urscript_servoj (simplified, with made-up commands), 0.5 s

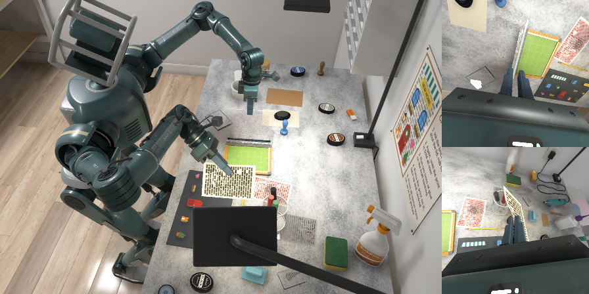R joints 126 40 -106 129 67 -93 -111, 464 -178 235, 73 -27 -63, 8 -88 47, 0. L joints 121 39 -114 95 -63 80 54, 481 173 165, 2 -10 -100, 8 -99 10, 12. Torso joints 271. Base. Camera 590 -864 1086, -14 67 -73, 98 19 -2
right: servoj([2.2022, 0.6977, -1.8527, 2.2460, 1.1680, -1.6316, -1.9431])
right: rq_move(255)
left: servoj([2.1200, 0.6798, -1.9975, 1.6548, -1.1056, 1.3973, 0.9441])
left: rq_move(228)
set_torso([0.271])
set_base([0.000, 0.000, 0.0000])

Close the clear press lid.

right: servoj([2.2024, 0.6982, -1.8523, 2.2458, 1.1690, -1.6310, -1.9443])
right: rq_move(254)
left: servoj([2.1265, 0.6127, -2.0029, 1.6298, -1.1139, 1.4297, 0.9782])
set_base([0.000, 0.000, -0.0001])
